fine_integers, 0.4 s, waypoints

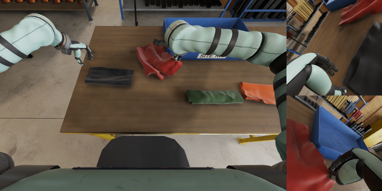R 523 -155 92, 2 1 -100, 80 -60 1, 0, tips 13 39 103, 17 50 105, 4 51 104. L 529 279 77, -15 3 -99, -90 42 14, 36, tips 12 -14 104, 18 -63 105, 3 -63 105. Base. Head 0 55. Camera 134 1 478, 45 0 -89, 0 -100 0
52273,-15539,9213,28074,14008,325,0,1260,3902,10257,1732,5041,10474,356,5144,10423,52850,27872,7693,16259,-25524,-1532,3635,1220,-1447,10390,1765,-6345,10531,309,-6340,10487,0,0,0,0,9593

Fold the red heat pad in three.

52426,-15062,9166,28076,14008,332,0,1381,4593,9985,1758,4561,10328,367,4948,10343,52863,27911,7674,16269,-25542,-1508,3616,1227,-1455,10392,1762,-6311,10528,312,-6346,10483,-121,-239,0,3,9592
